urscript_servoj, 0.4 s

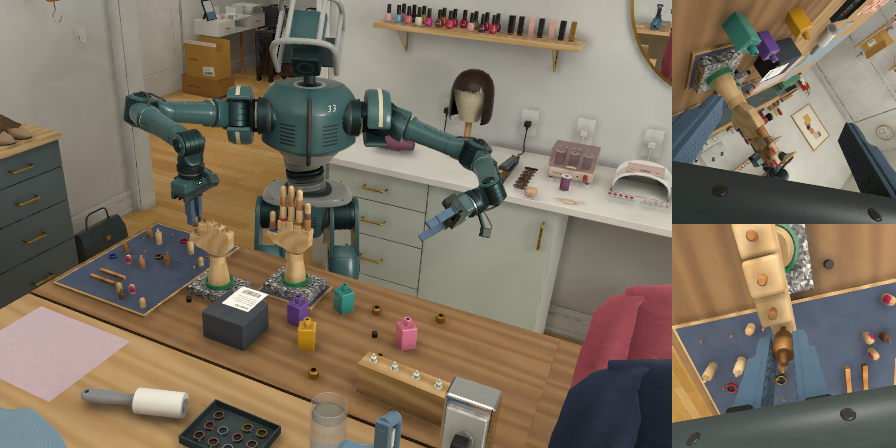R joints 112 55 -109 96 -78 88 -22, 478 -298 203, 0 0 -100, 88 -48 0, 16. L joints 54 66 -50 80 138 -62 -123, 545 305 212, 37 -85 -38, 72 0 70, 100. Torso joints 437. Base. Camera 2016 -13 960, -89 5 -45, 4 100 3
servoj([1.9476, 0.9573, -1.8962, 1.6751, -1.3568, 1.5361, -0.3911]) # right
rq_move(218) # right
servoj([0.9362, 1.1540, -0.8786, 1.3945, 2.4130, -1.0862, -2.1424]) # left
rq_move(24) # left
set_torso([0.437])
set_base([0.000, 0.000, 0.0000])

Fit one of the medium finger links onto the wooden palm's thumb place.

servoj([1.9107, 0.9623, -1.9061, 1.6863, -1.3827, 1.4971, -0.3853]) # right
rq_move(255) # right
set_base([0.000, 0.000, -0.0002])
